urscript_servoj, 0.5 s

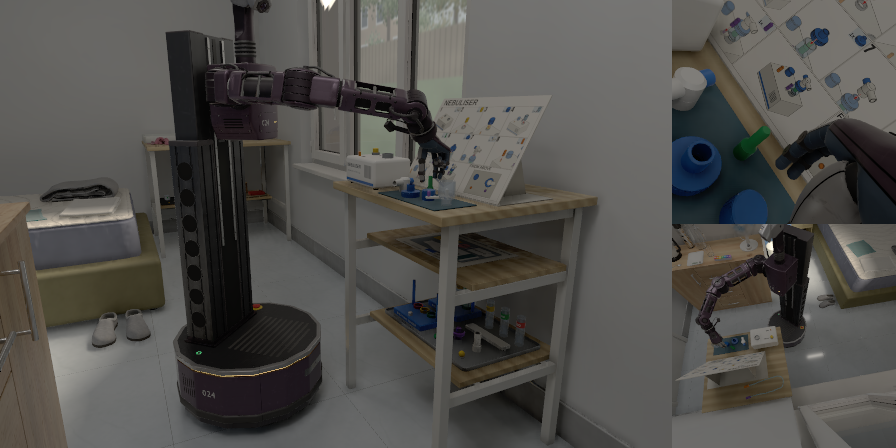R joints 88 26 -101 48 127 -55 -55, 640 -106 846, 0 1 -100, 42 91 1, 55, tips 13 6 105, 20 73 106, 5 73 106, -8 34 56, -18 33 50. Torso joints 571. Base. Camera 828 -1305 1024, -34 91 -25, 94 35 -1
servoj([1.5390, 0.4489, -1.7668, 0.8441, 2.2226, -0.9560, -0.9671])
rq_move(82)
set_thumb([0.013, 0.006, 0.105])
set_index([0.020, 0.073, 0.106])
set_middle([0.005, 0.073, 0.106])
set_ring([-0.008, 0.034, 0.056])
set_little([-0.018, 0.033, 0.050])
set_torso([0.571])
set_base([0.000, 0.000, 0.0000])

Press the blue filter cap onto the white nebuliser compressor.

servoj([1.4758, 0.4203, -1.8039, 0.8024, 2.2441, -0.8949, -1.0132])
rq_move(129)
set_thumb([0.013, 0.013, 0.105])
set_index([0.020, 0.065, 0.106])
set_middle([0.005, 0.064, 0.106])
set_ring([-0.009, 0.034, 0.056])
set_little([-0.017, 0.033, 0.050])
set_torso([0.572])
